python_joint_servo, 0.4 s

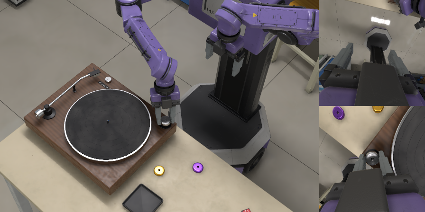R joints 88 8 93 77 55 90 173, 550 90 100, 19 23 -95, 77 -64 0, 37. L joints 160 44 52 112 -5 -112 89, 385 177 326, 0 0 -100, 0 -100 0, 94. Torso joints 680. Camera 1335 721 1573, -45 -38 -81, -66 75 2
right.servo_j([1.534, 0.145, 1.624, 1.346, 0.963, 1.569, 3.016])
right.gripper.move(0.037)
left.servo_j([2.794, 0.759, 0.912, 1.949, -0.092, -1.953, 1.545])
left.gripper.move(0.094)
torso.move(0.680)

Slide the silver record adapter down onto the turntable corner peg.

right.servo_j([1.492, 0.145, 1.640, 1.345, 0.921, 1.572, 3.012])
right.gripper.move(0.028)
left.servo_j([2.792, 0.761, 0.912, 1.954, -0.097, -1.948, 1.544])
torso.move(0.682)
